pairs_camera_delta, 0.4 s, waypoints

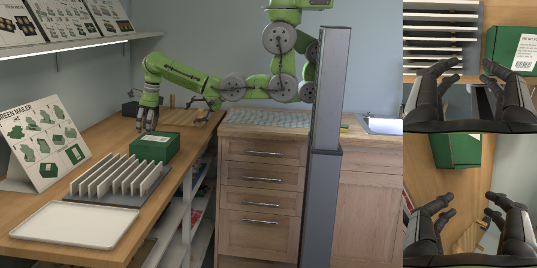R -41 -94 1991, -82 49 30, -54 -83 -11, 57, tips 18 -37 147, 18 36 147, -18 37 147, -18 -37 147. L -210 -22 1663, -15 94 29, 20 -26 94, 41, tips 18 28 146, 18 -28 146, -18 -28 146, -18 28 147. Base. Camera 1477, 2 -96 -27

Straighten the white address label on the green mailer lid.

R: position x=+0 y=+0 z=+0 grip=+1 thumb thumb_x=+0 thumb_y=+0 thumb_z=+1 index index_x=+0 index_y=+0 index_z=+0 middle middle_x=+0 middle_y=+0 middle_z=+0 ring ring_x=+0 ring_y=+0 ring_z=+0 | L: position x=-2 y=+1 z=-7 rotation rx=-0.4 ry=-0.1 rz=+0.2 grip=-1 thumb thumb_x=+0 thumb_y=+0 thumb_z=+0 index index_x=+0 index_y=+0 index_z=+0 middle middle_x=+0 middle_y=+0 middle_z=+0 ring ring_x=+0 ring_y=+0 ring_z=+0 | base forward=+0 left=+0 turn_left=+0.0
